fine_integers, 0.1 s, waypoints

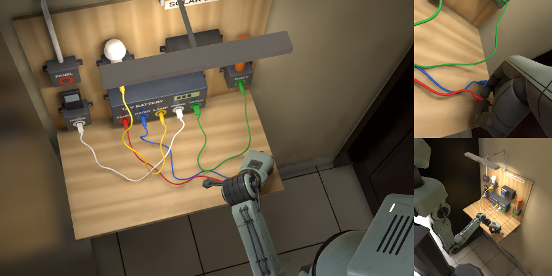R 428 -237 929, -16 -15 -98, 50 -87 5, 0, tips 22 42 128, 25 66 131, 8 52 78, -13 50 70. Base. Camera 134 317 2405, 29 -32 -90, -64 -76 7
42774,-23675,92900,29222,7669,-2877,0,2228,4152,12797,2475,6621,13082,814,5206,7835,-1322,4951,7033,0,0,0

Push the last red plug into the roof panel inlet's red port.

42753,-23669,93540,29179,7666,-2940,0,2278,4616,12608,2567,6043,12729,814,5260,7657,-1321,5010,6826,29,0,-11
